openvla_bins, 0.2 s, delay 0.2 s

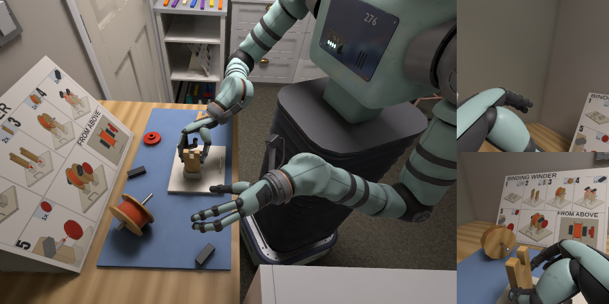R -89 16 606, -7 100 2, -100 -7 -5, 20, tips 20 17 104, 17 62 106, 5 38 52. L -38 90 425, -95 15 28, 21 -36 91, 81, tips 13 10 103, 18 -89 104, 3 -89 105. Base. Camera 548, 4 -66 -75

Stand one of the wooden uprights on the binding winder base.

128 128 128 128 129 128 16 128 128 128 128 128 128 128 128 128 128 128 128 128 128 128 255 128 128 128 128 128 128 128 128 128 128 128 128
